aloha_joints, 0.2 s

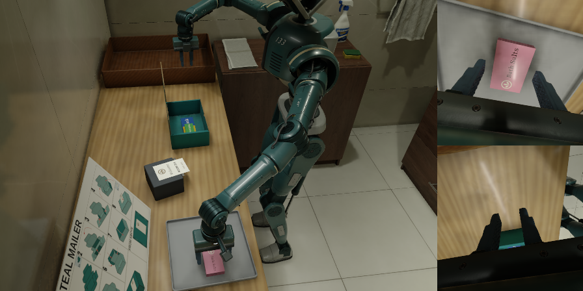R joints 101 58 -103 105 -85 85 -48, 449 -277 183, 0 0 -100, -100 -7 0, 30. L joints 78 64 -107 38 -70 69 -116, 434 655 36, 0 0 -100, 100 6 0, 75. Torso joints 487. Base. Camera 505 1235 986, -10 -75 -66, -99 13 1
[1.365, 1.123, -1.874, 0.662, -1.227, 1.206, -2.021, 0.68, 1.771, 1.007, -1.799, 1.837, -1.479, 1.488, -0.831, 0.27, 0.487, 0.000, 0.000, 0.000]

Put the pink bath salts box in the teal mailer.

[1.315, 1.095, -1.863, 0.618, -1.199, 1.179, -2.043, 0.68, 1.771, 1.008, -1.799, 1.837, -1.479, 1.488, -0.831, 0.27, 0.487, 0.000, 0.000, 0.000]
